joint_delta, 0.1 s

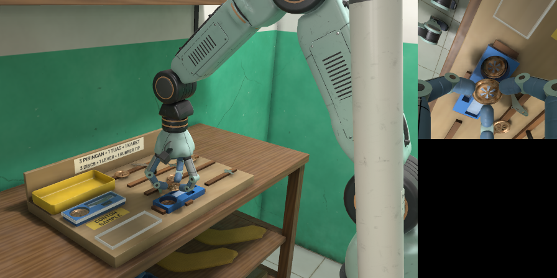R joints -5 13 111 -2 45 7, 420 36 71, 0 -1 -100, 100 -1 0, 34, tips 0 -25 132, 22 12 133, -22 12 133. Torso joints 164. Base. Camera -169 662 515, 58 -74 -35, -78 -63 3

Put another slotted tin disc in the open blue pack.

R477519503499478524485t500504498i493496496m508497496 B500500500
